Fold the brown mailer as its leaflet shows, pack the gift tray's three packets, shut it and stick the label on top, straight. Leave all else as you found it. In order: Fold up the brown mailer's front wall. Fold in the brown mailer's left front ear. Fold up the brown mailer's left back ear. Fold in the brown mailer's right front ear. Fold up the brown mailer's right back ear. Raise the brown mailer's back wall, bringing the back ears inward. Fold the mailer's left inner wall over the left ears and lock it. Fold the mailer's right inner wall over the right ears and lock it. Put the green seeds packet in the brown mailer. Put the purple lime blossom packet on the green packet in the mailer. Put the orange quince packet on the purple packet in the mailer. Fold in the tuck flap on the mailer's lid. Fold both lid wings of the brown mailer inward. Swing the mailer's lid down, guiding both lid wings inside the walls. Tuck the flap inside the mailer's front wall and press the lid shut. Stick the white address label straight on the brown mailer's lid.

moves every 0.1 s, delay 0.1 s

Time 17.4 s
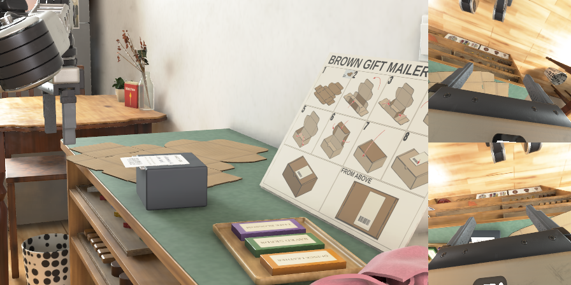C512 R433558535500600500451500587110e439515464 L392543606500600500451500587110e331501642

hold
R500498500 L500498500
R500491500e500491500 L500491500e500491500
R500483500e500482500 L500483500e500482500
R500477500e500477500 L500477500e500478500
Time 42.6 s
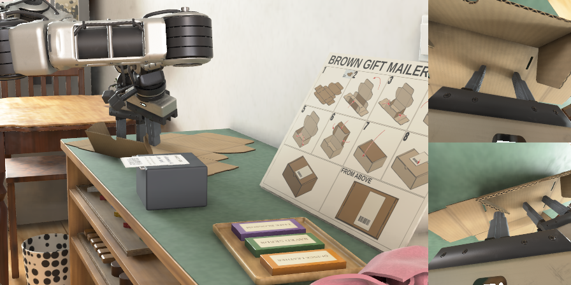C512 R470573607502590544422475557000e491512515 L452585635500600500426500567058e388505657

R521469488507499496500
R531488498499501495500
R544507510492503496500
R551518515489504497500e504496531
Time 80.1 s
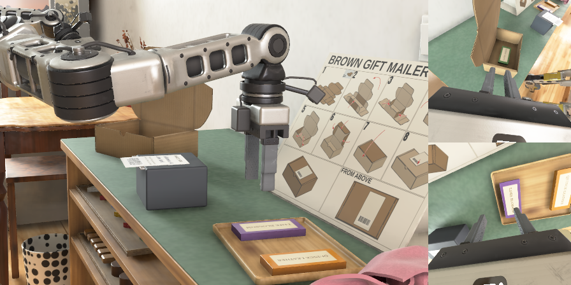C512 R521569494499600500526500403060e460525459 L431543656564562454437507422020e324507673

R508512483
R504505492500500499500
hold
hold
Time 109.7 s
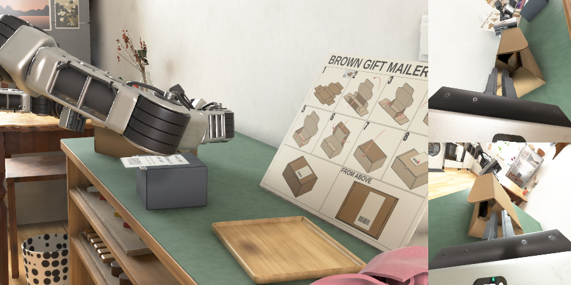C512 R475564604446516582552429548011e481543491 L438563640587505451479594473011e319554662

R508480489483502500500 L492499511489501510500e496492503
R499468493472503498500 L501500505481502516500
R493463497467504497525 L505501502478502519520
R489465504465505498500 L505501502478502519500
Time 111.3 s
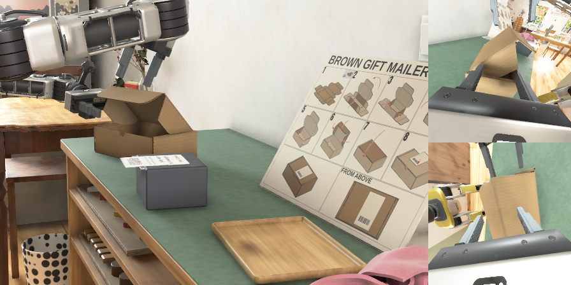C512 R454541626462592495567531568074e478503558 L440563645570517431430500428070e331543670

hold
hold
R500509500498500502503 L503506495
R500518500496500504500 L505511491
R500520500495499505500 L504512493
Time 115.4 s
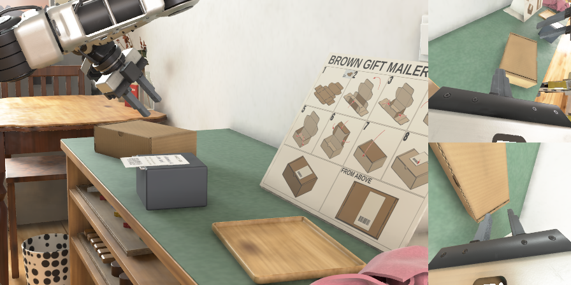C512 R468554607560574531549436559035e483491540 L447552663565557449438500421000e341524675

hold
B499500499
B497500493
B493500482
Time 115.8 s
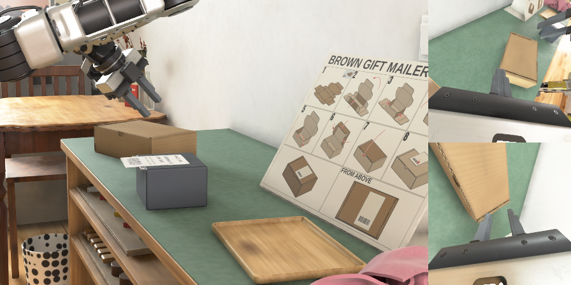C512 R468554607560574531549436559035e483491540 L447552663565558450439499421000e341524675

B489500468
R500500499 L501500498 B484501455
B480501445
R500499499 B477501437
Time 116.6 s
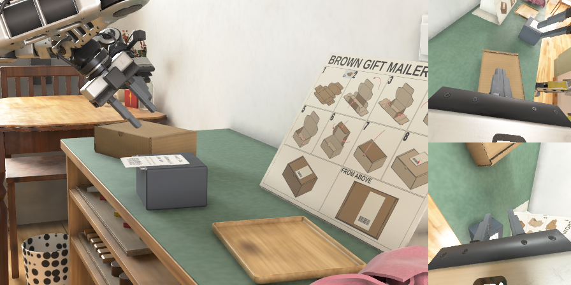C512 R468554567566574513564436542035e462491499 L464553627547557433418499443000e366524669

B476502431
B478501437
B481501445
B484501456
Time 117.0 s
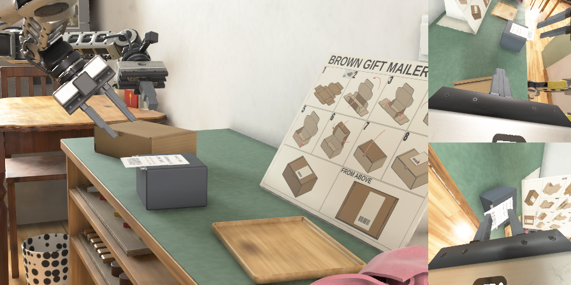C512 R460554539567574498571436528035e440491474 L469553599531557424408499462000e383524660

L500500502 B489500468
R500500501 L500500502500499499500 B493500481
R501500501
L500501502
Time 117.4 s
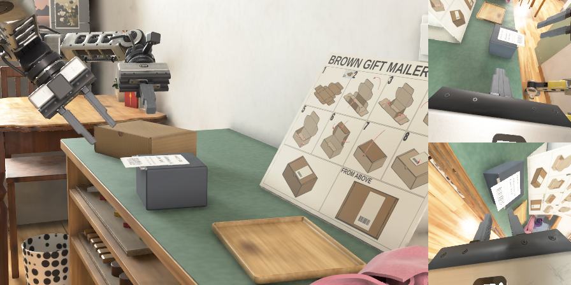C512 R454554526567574491574436520035e428491463 L469552585524557422404500471000e390524655

hold
hold
hold
hold
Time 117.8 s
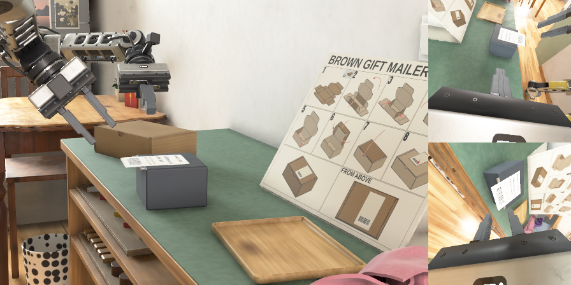C512 R454554527567574491574436520035e428491464 L469553585524557422404500470000e389524655

R504508501503500490500
R507516502505500480500 L500500500
R506520503506500476500
R505518503507500476500
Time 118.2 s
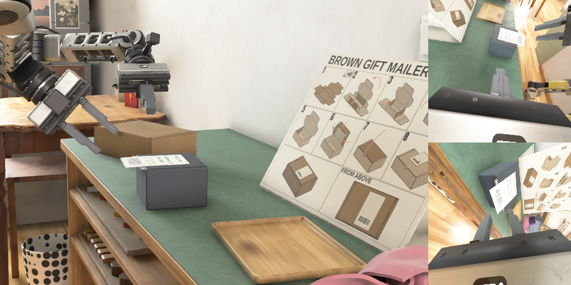C512 R456559527580560494560422517035e430494466 L469553585524557422404500471000e389524655

R505515502507500479500
R505512502505500483500
R509508503503500490500
R513505504
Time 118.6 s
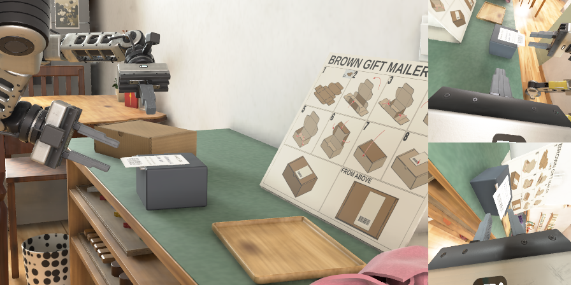C512 R458565528593536498536407510035e434504475 L469553585524557422404500471000e389524655

R514503504
R512502503
R507501502
R503500501500500500465
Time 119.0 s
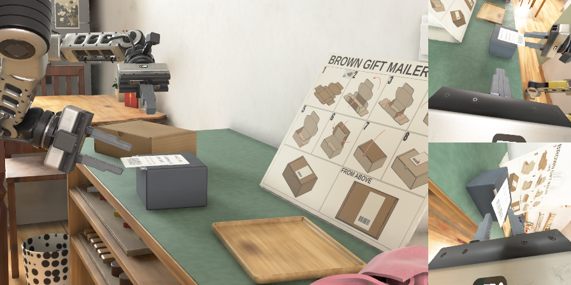C512 R464566529594534498534407509035e434506476 L469553585524557422404500471000e389524655

hold
hold
hold
hold
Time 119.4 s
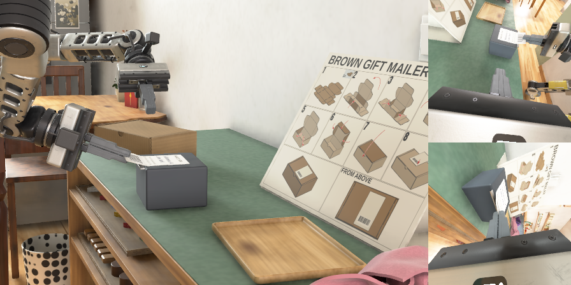C512 R465565530594533498533406509000e434505476 L469552585524557422404500471000e389524655

R499499500
R500491500
R502480501
R505470502499500502500e494476490
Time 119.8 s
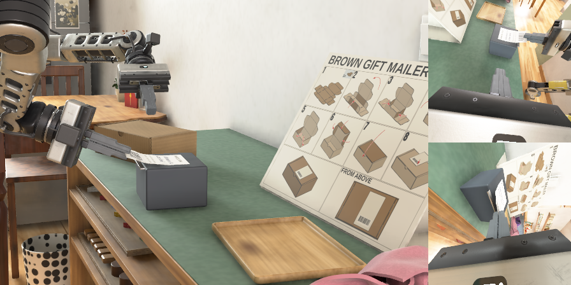C512 R465562530594534498534406509000e434504475 L469553585524557422404500471000e389524655

R506459501498500507500e488465484
R504450503496499513500e483462478
R506453513493499522500e485469487
R510462526491499530500e491477507
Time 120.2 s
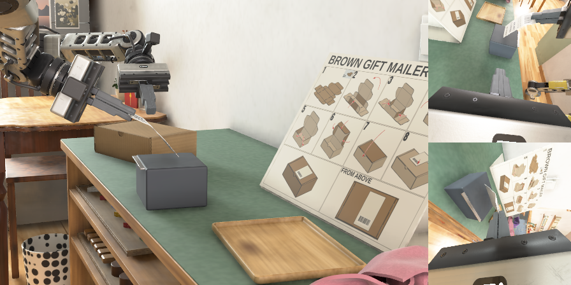C512 R467544531588547497547413514000e429491468 L469553585524557422404500471000e389524655

R511477535491499532500
R510492538491498530500
R510499537492498527500
R511500535493499524500
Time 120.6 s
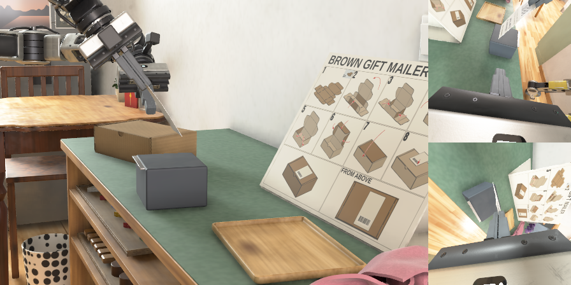C512 R472535546558581490580445524000e428484478 L469553585524557422404500471000e389524655

R509500530495499519500
R506500518497499510500
R503499507499500502500
hold
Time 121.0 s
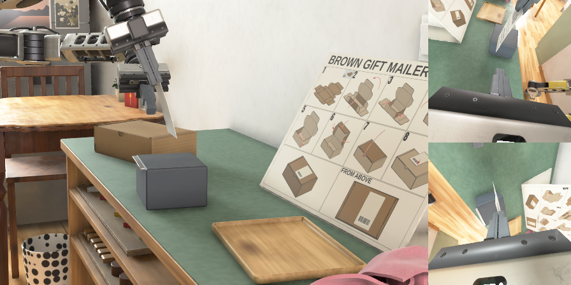C512 R475535557538591485590467528000e429488497 L469553585524557422404500471000e389524655

hold
hold
hold
R501500500
R502500500
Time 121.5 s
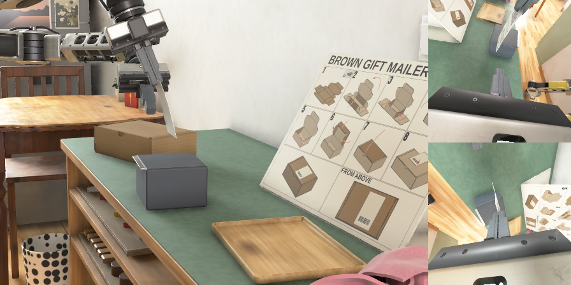C512 R475535557539591485590466528000e429488498 L469553585524557422404500471000e389524655

hold
hold
hold
B502500505
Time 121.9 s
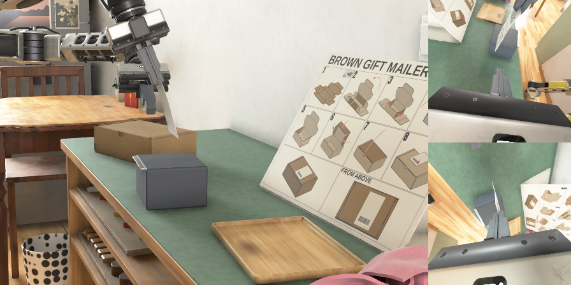C512 R476535557539591485590466528000e429488498 L469553585524557422404500471000e389524655

B505500517
R500500500 B510500531
R500500501 L500500502 B514501545
R500500501 B517501556
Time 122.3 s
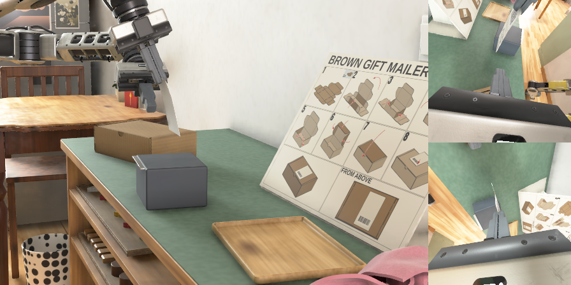C512 R477535566540591487588466533000e433488502 L469552594529557424407500464000e386524658

B519501564
R499500501 B521501569
B522501572
L499501501 B522501571
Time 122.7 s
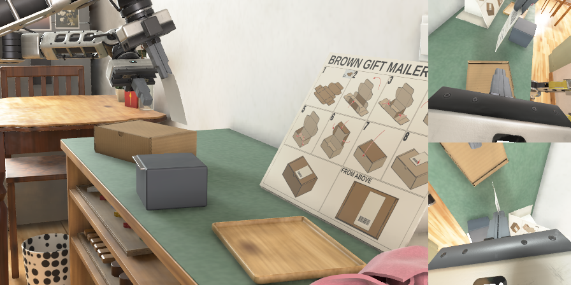C512 R477535595542591495580466550000e446488522 L464552620544557431415500447000e370524666

L499500500 B520502566
B518502558
B515501548
R501500499 L501500499 B511500535
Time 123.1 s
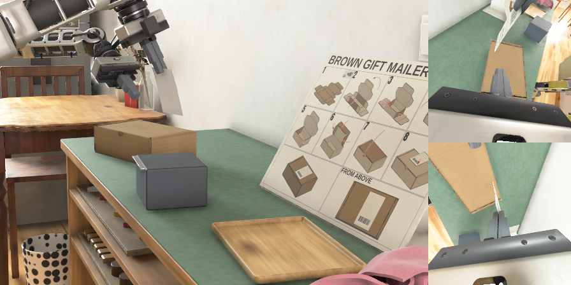C512 R472535622542591503569466564000e455488546 L453552645556557440427500431000e352524671

B506500521
hold
R500500499 L501500499
hold
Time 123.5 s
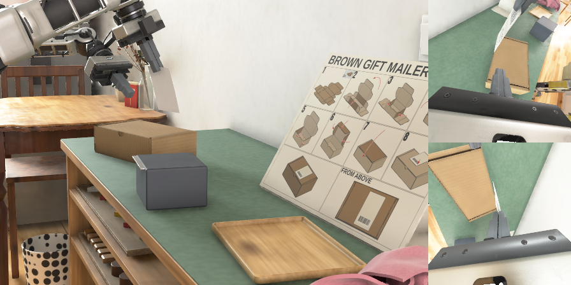C512 R470535629542591506565466568000e458488555 L450553651560557444431500428000e346524672

hold
hold
R500509498500501500500 L502511498500502500500
R500517497500503500500 L504520496500503500500
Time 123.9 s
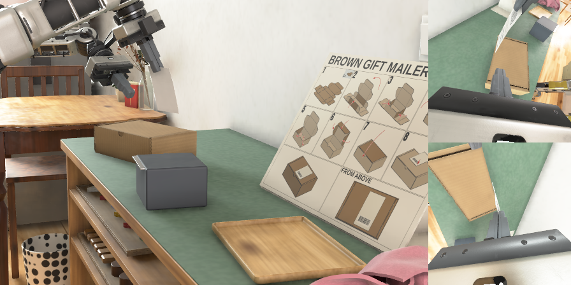C512 R470535629542591506565466568000e458488554 L451553650559557443431500428000e346524672

R500520498 L503515497
R497518497
R490516489 L499500499
R484515483 L502501498
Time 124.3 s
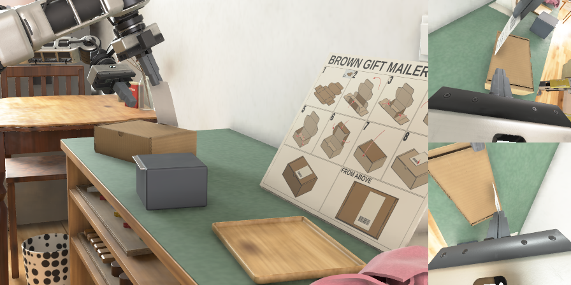C512 R469544627542591505567466566000e460491554 L452558649558557442429500430000e348527672

R483516482 L515503488
R485518485 L528504476
R489520489 L534506470
R491522491 L533508471
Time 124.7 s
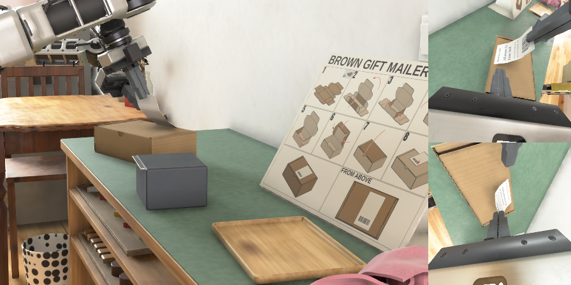C512 R462551620542591505567466566000e463492550 L460559642558557442429500430000e354528671

R492524492 L526513476500500500500
R493522493 L518517481
R496514496 L509517490
R498505498500500500512 L502514496
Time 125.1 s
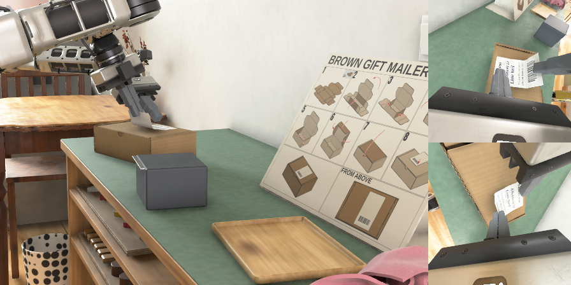C512 R459561617542591505567466566000e465496550 L470565632557557442429500430000e365530667

L500508500
hold
R501500501
R500501500499500501500
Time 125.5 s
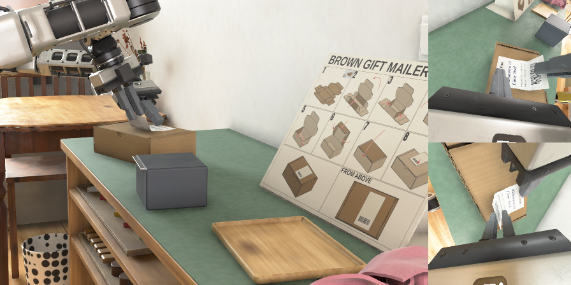C512 R458561617542591505567466566012e465496550 L470567632558556442429501430000e366532666

R496504495497500503500
R491507490495500505500
R488509487494500506500
R487508486493500506500
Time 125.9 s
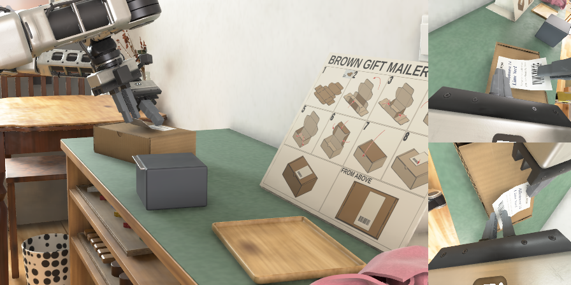C512 R455563614537593500568472568012e465497550 L470567632559556442429501430000e366532666

R486502487494500506500
R490497489497500505503
R510496500504499510500
R529496512510499515485
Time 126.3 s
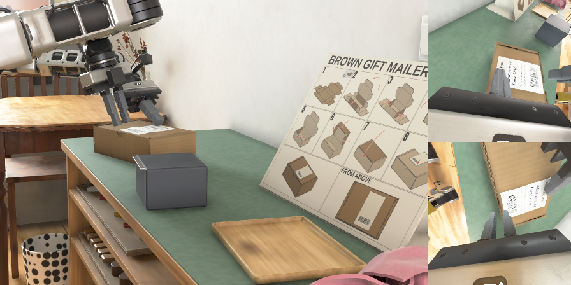C512 R451563609529596495570482569015e466498549 L470567632559556442429501430000e366532666

R536499522513499518500
R533502527513498518500
R524510525513498518500
R515516520513498517500
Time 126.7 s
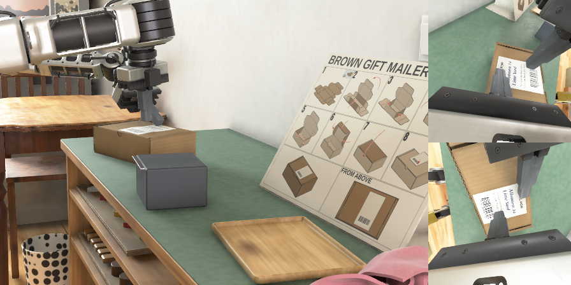C512 R465563618503599514572488568000e473505539 L470567632559556442429501430000e366532666

R507517511509499510500
R502513504
R499507501
R499504501
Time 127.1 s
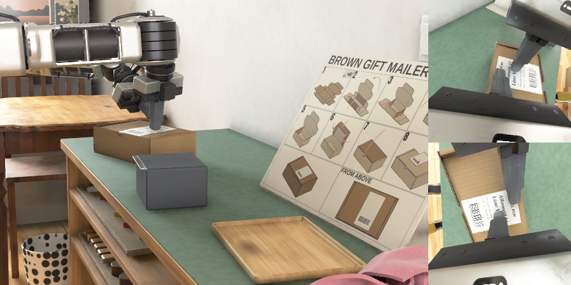C512 R468568622490596525573490568000e475514536 L470567632558556442429501430000e366532666

R498499499
R495493496
R487494488
R481500481
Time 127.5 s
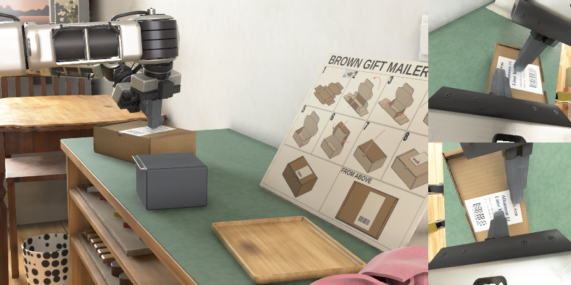C512 R466567620490597524573490568000e475513536 L470567632558556442429501430000e366532666

R486508485
R495511494e501500497
R499509499499499501500 Le501498500
R500501499 L498502501
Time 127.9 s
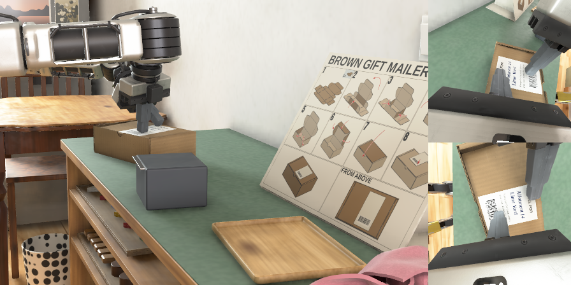C512 R461569615491596525573490568000e477512531 L470567632558556442429501430000e366532666

R502482496 L494483502
R505462489 L486463501
R512459473 L468460501
R518471458500500500540 L450473503500500500522
